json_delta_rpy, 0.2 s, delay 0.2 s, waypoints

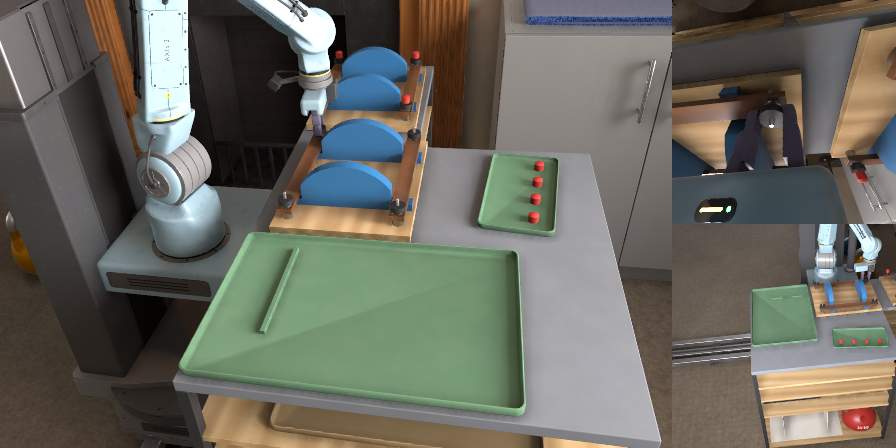R 312 192 63, 0 0 -100, -10 100 0, 25. Base. Camera 638 -971 654, -21 79 -58, 98 21 -6

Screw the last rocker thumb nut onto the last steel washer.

{"arm": {"position": {"x": 11.1, "y": -3.2, "z": -1.1}, "rotation": {"roll": 0.0, "pitch": 0.0, "yaw": -46.5}, "grip": 0.00}, "base": {"forward": 0.0, "left": 0.1, "turn_left": 0.0}}
